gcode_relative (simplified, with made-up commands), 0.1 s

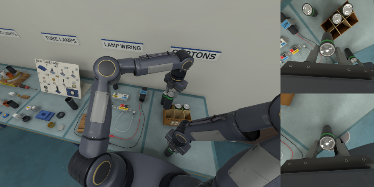R 257 -111 144, 0 0 -100, -59 -81 0, 49. L 495 -50 305, 0 1 -100, -59 -81 -1, 48. Base. Camera 48 19 800, 62 16 -76, 25 -97 0

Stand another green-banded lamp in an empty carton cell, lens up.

T1 G91 G1 X-0.1 Y0.3 Z-0.8 A0.0 B0.0 C0.0 S42.9
T2 G91 G1 X-3.1 Y-22.9 Z-0.2 A0.0 B0.0 C0.0 S41.6
